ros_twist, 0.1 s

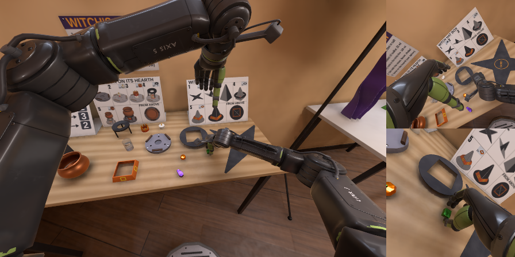R 558 -118 14, 0 1 -100, 100 8 0, 34, tips 15 22 124, 24 71 125, 6 72 125, -10 40 66, -22 39 59. L 485 -84 384, 0 0 -100, -100 0 0, 96, tips 15 12 123, 21 -106 124, 4 -106 125, -13 -107 122, -28 -104 102. Base. Head -3 41. Camera 106 -6 577, 75 -4 -66, -5 -100 0

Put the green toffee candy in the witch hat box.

right_twist: {linear: {x: -0.002, y: 0.001, z: 0.020}, angular: {x: 0.00, y: 0.00, z: 0.00}}
right_gripper: {position: 0.031}
right_thumb: {thumb_x: -0.001, thumb_y: 0.054, thumb_z: -0.009}
right_index: {index_x: -0.010, index_y: -0.056, index_z: -0.008}
right_middle: {middle_x: 0.002, middle_y: -0.037, middle_z: -0.008}
right_ring: {ring_x: 0.000, ring_y: 0.000, ring_z: 0.000}
right_little: {little_x: 0.000, little_y: 0.000, little_z: 0.000}
left_twist: {linear: {x: 0.003, y: 0.000, z: -0.001}, angular: {x: 0.00, y: 0.00, z: 0.00}}
left_gripper: {position: 0.096}
left_thumb: {thumb_x: 0.000, thumb_y: 0.000, thumb_z: 0.000}
left_index: {index_x: 0.000, index_y: 0.000, index_z: 0.000}
left_middle: {middle_x: 0.000, middle_y: 0.000, middle_z: 0.000}
left_ring: {ring_x: 0.000, ring_y: 0.000, ring_z: 0.000}
left_little: {little_x: 0.000, little_y: 0.000, little_z: 0.000}
cmd_vel: {linear: {x: 0.000, y: 0.000}, angular: {z: 0.00}}
head: {pan: 0.00, tilt: 0.00}
